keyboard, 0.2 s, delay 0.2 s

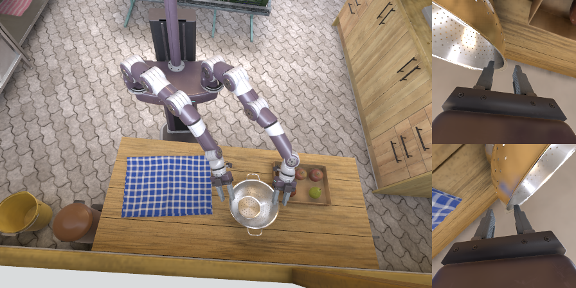R 148 1071 231, 33 51 -79, 82 -57 -2, 42. L 395 1064 215, -9 70 -70, 99 10 -4, 42. Camera 1208, 8 90 43, 100 -9 0

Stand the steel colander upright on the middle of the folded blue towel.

R> d2 f4 s3 L> f4 s2
